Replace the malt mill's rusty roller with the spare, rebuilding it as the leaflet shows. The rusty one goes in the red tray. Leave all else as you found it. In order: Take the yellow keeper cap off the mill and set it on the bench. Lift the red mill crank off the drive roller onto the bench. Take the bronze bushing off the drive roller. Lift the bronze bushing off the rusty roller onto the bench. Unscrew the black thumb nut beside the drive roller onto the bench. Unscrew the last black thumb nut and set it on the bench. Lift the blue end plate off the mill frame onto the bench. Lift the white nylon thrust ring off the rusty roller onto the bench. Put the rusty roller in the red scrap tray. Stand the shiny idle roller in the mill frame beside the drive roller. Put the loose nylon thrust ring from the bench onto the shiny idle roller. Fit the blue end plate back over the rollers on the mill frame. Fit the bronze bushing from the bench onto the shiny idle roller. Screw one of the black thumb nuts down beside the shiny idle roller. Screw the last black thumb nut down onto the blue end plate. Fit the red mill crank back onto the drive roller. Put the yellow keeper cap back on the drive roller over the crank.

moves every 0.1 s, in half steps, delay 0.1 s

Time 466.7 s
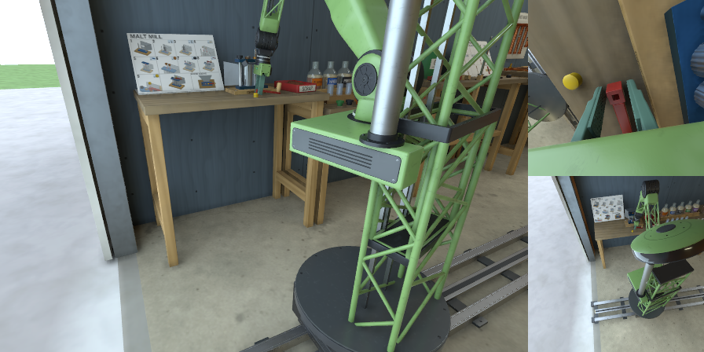C523 R491557619486599496469500595036e526395567

hold
hold
hold
hold
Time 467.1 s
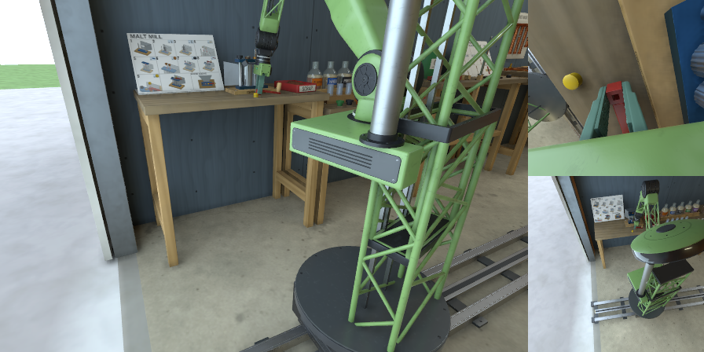C523 R491557619486599496469500595022e526395567

hold
R500496500
R500476500
R500452500
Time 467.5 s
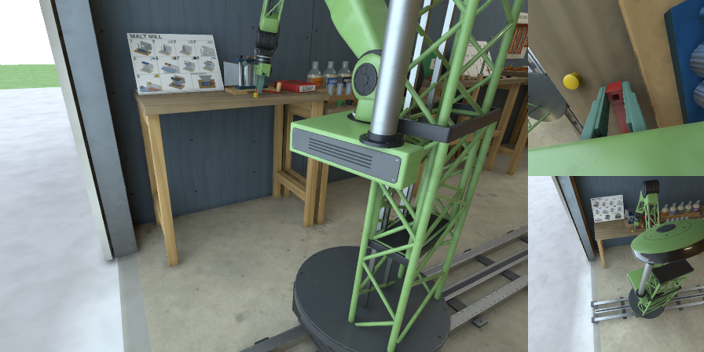C523 R491556619486599496469500595021e526395567

R500426500500498497500
R501408501500496494500
R501398504502494496500
R501396507502494496500
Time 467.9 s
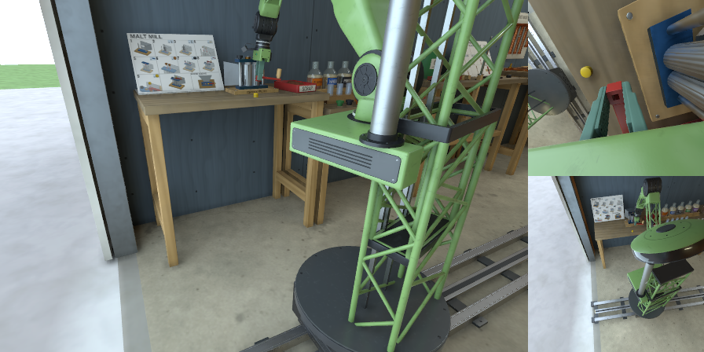C523 R491538619488599496467500595021e529387558

R501398513502494493500
R499400520502494493500
R496404534503494494500
R494410546503494494500
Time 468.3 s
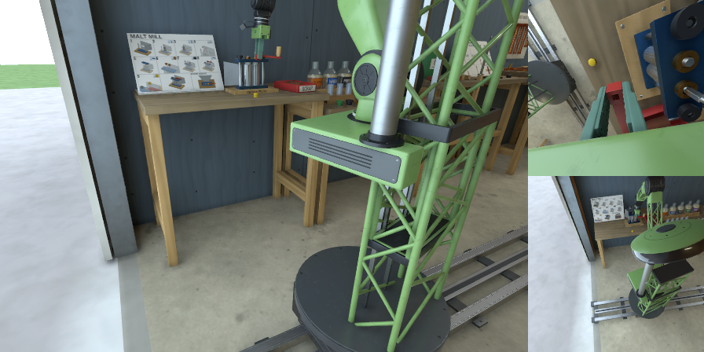C523 R491516623492600497463500593021e534378547

R492424562502494493500
R488442576503494492500
R487472586505494493500
R487496583503494494500
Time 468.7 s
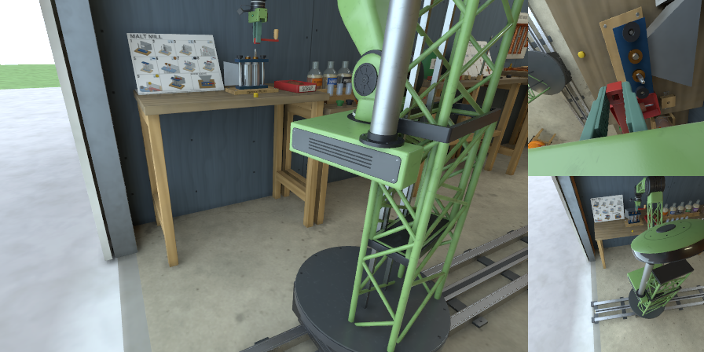C523 R489500638498600499459500591021e534378547

R492524556
R496536522501498499500
R500522503
R500510500501500499500
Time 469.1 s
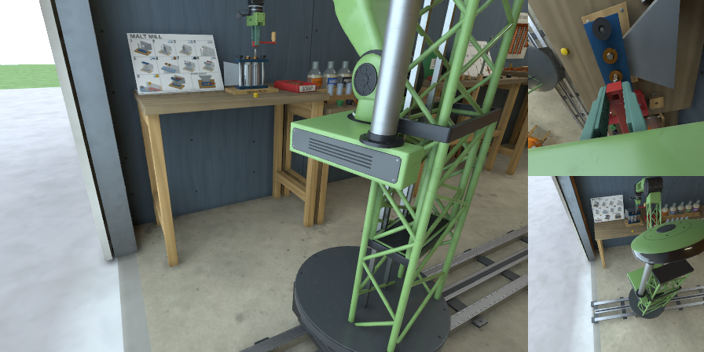C523 R488505648500600500456500590021e531385556

hold
hold
R499508499
R499516499
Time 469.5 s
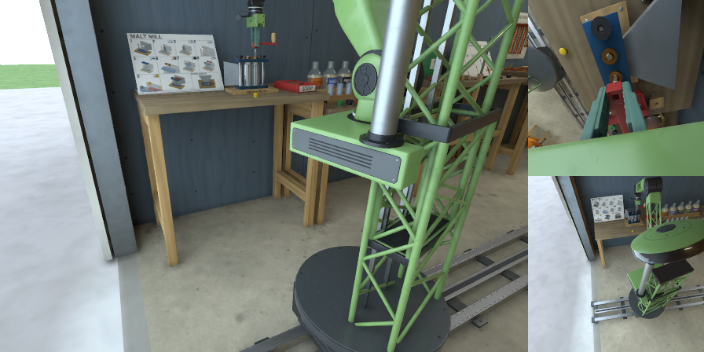C523 R488506648500600500456500590021e531385557

R500524500
R500526500
R500526500
R500526500
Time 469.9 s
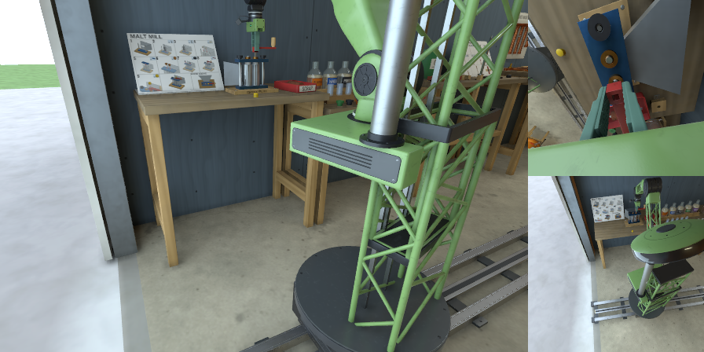C523 R487511648500600500456500590021e530387558

R500524500
R500520500
R500510500
hold
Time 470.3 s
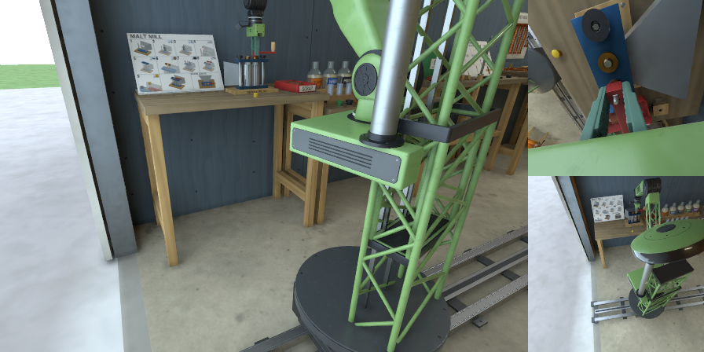C523 R487516648500600500456500590021e529389560

hold
hold
R500502500500500500512
hold
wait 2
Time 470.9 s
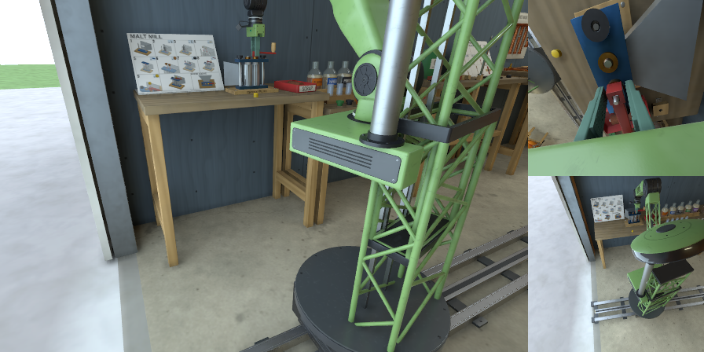C523 R487516648500600500456500590034e529389560

R500494500
R500476500
R500452497
R502434487
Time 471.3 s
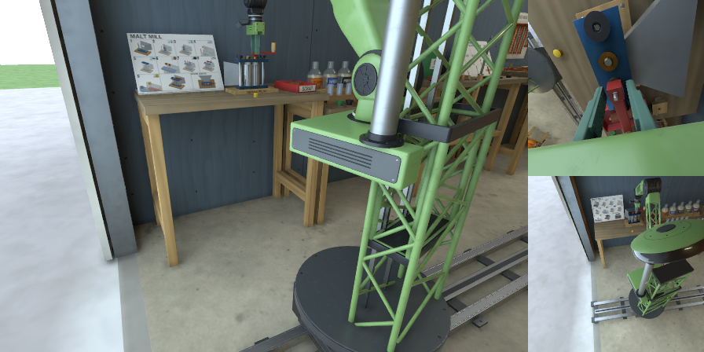C523 R487512648500600500456500590034e529388559

R501428472
R501454439
R502490411
R504516401
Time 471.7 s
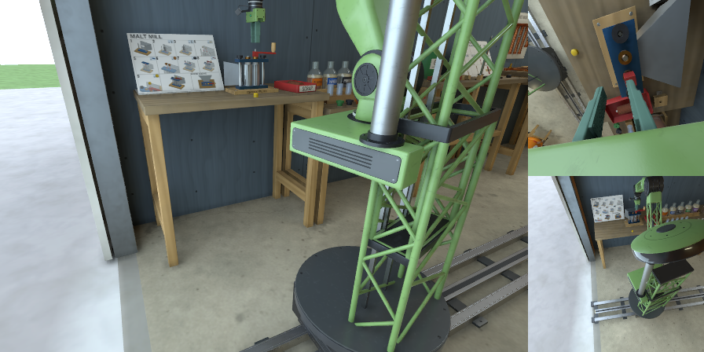C523 R488501638500600500456500590034e532380550

R504528401
R504544410
R503556418
R501572431
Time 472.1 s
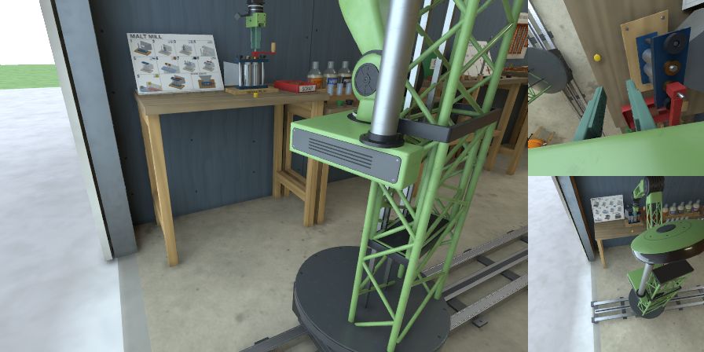C523 R488509617500600501456499590034e533373538

R502584443
R500594459
R501596472
R501598483
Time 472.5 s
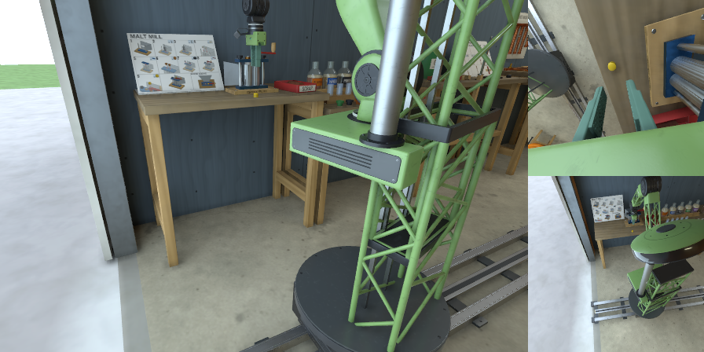C523 R489528605500600500456500590034e528375540

R502594490
R502572496
R500548500
R500526500
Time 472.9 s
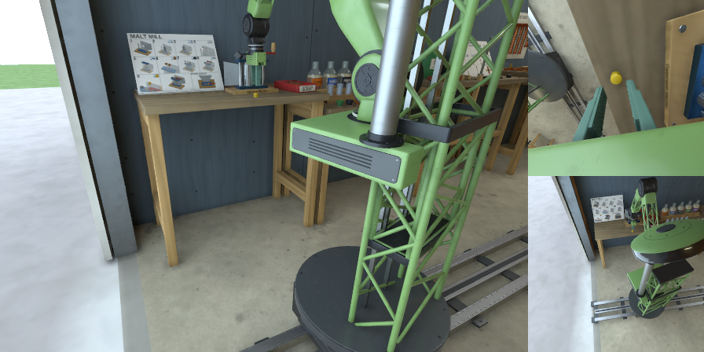C523 R489546603500600500456500590034e521384550

R500514500
R500504500
hold
hold
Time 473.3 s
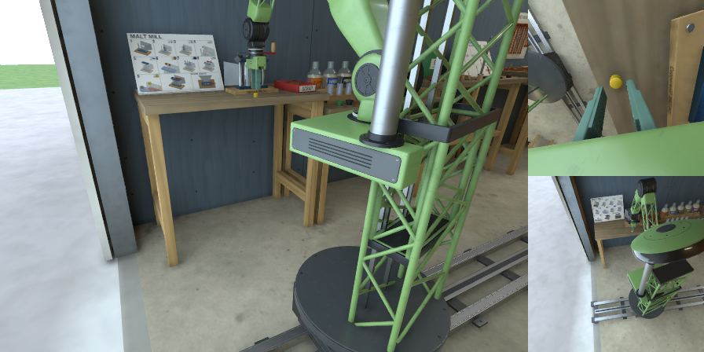C523 R489549603500600500456500590034e520386552

hold
hold
R500522500
R500542500
R500544500
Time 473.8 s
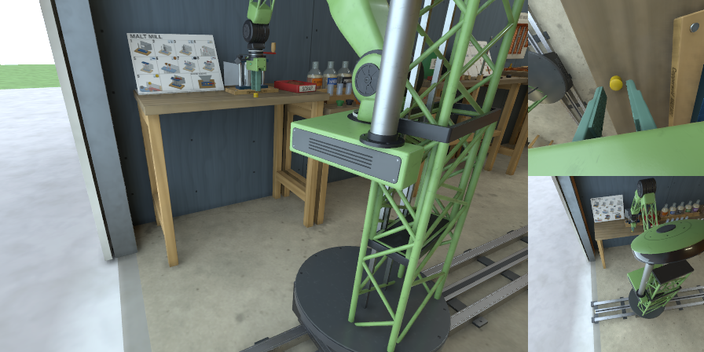C523 R489552603500600500456500590034e519387553

R501530499
R500516500
hold
R500500500
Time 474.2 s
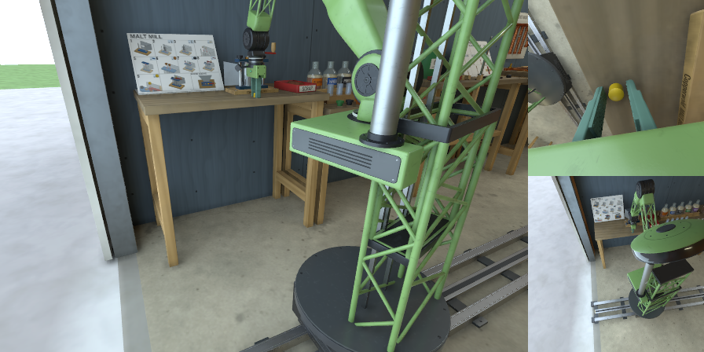C523 R489558603500600500456500590034e517392558

R500500500500500500466
hold
R500500500
hold
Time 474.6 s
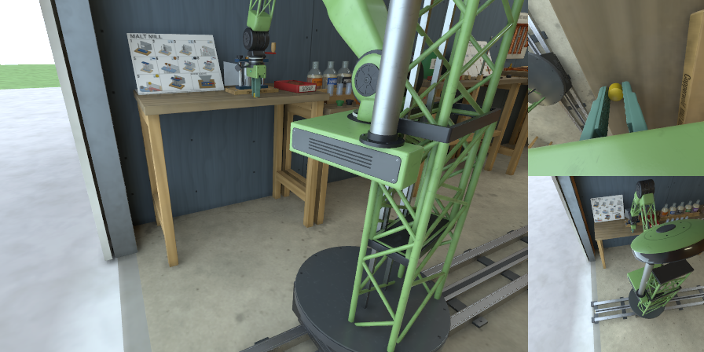C523 R489558603500600500456500590021e517392558

hold
hold
R500496500
R500476500
